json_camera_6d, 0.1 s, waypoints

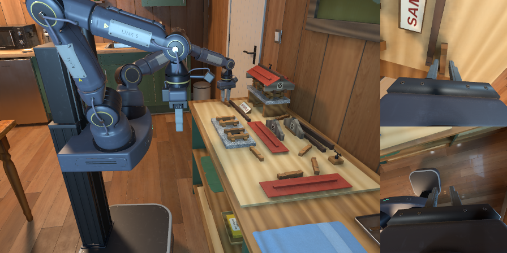R -31 -7 753, 2 90 44, 2 44 -90, 29. L 225 -176 1614, 1 90 44, -92 18 -34, 26. Base. Camera 610, -1 -90 -44
{"right": {"position": [-0.031, -0.007, 0.753], "rotation": [1.000, -0.022, 0.009, 0.018, 0.445, -0.896], "gripper": 0.029}, "left": {"position": [0.225, -0.176, 1.614], "rotation": [0.388, 0.403, -0.829, -0.922, 0.181, -0.343], "gripper": 0.026}, "base": [0.000, 0.000, 0.000]}

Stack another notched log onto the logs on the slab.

{"right": {"position": [-0.031, -0.007, 0.753], "rotation": [1.000, -0.023, 0.010, 0.019, 0.445, -0.895], "gripper": 0.029}, "left": {"position": [0.226, -0.167, 1.619], "rotation": [0.390, 0.404, -0.828, -0.921, 0.185, -0.343], "gripper": 0.026}, "base": [0.000, 0.000, 0.000]}
